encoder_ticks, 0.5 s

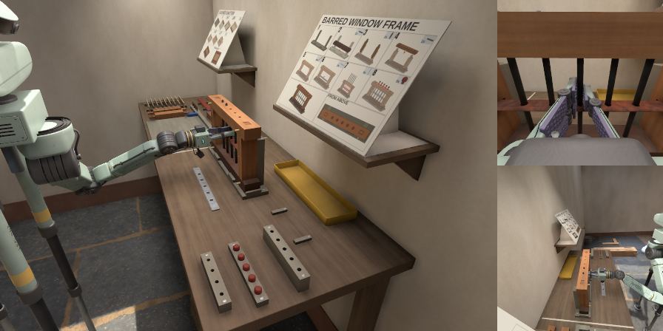R joints -96 51 84 128 -17 -34 -37, 794 191 170, 100 1 1, 1 -100 0, 9. Torso joints 607. Base. Camera 444 -871 622, 33 81 -48, 93 -38 0
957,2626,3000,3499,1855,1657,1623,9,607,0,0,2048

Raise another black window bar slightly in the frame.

977,2653,2965,3508,1831,1631,1612,0,607,0,0,2048
